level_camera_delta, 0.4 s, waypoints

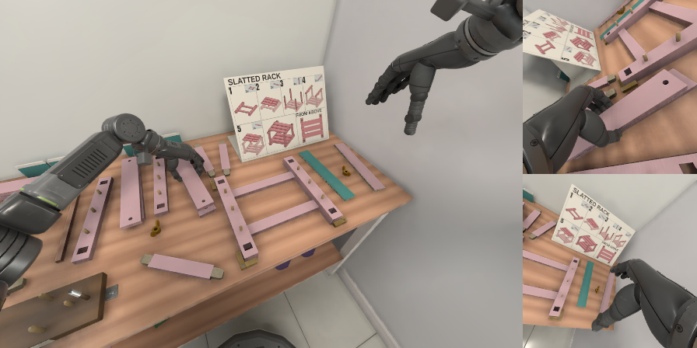R 257 174 350, 0 100 0, -17 0 99, 96, tips 15 -12 123, 21 106 124, 4 106 125, -13 107 122, -28 104 102. L -225 454 438, 0 100 0, -85 0 -53, 44, tips 16 -17 124, 21 -76 126, 4 -76 126, -13 -76 122, -27 -73 109. Base. Camera 1262, 2 71 70, 100 -3 0

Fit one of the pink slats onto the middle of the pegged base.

R500500500 L516437491500486500485t500476495i500514498m500507499r500503500l500500500 B500500500
